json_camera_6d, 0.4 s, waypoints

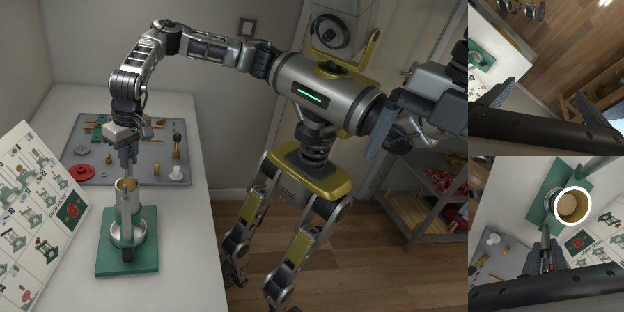R -269 14 813, -17 80 58, -54 42 -73, 18. L 224 23 388, -17 80 57, 67 52 -53, 110. Base. Camera 739, 17 -80 -57
{"right": {"position": [-0.269, 0.014, 0.813], "rotation": [0.827, 0.432, -0.359, -0.536, 0.416, -0.734], "gripper": 0.018}, "left": {"position": [0.224, 0.023, 0.388], "rotation": [0.721, -0.299, 0.626, 0.673, 0.517, -0.528], "gripper": 0.110}, "base": [0.000, 0.000, 0.000]}

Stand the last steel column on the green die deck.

{"right": {"position": [-0.269, 0.014, 0.813], "rotation": [0.826, 0.433, -0.360, -0.538, 0.414, -0.735], "gripper": 0.029}, "left": {"position": [0.225, 0.022, 0.388], "rotation": [0.721, -0.299, 0.626, 0.673, 0.517, -0.528], "gripper": 0.110}, "base": [-0.001, 0.000, 0.000]}
